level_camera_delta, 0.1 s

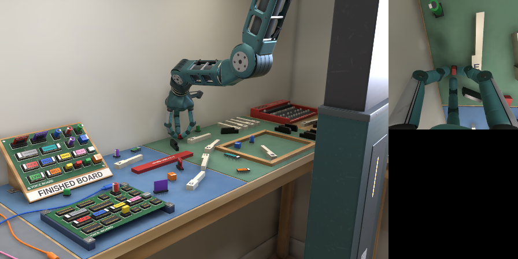R -43 442 1454, -1 99 10, 21 10 -97, 17, tips 0 -17 152, 15 8 152, -14 8 152. Base. Camera 469, 1 28 96, 100 -2 0

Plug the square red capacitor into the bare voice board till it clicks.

R500504500500500500501i500500500m500500500 B500500500
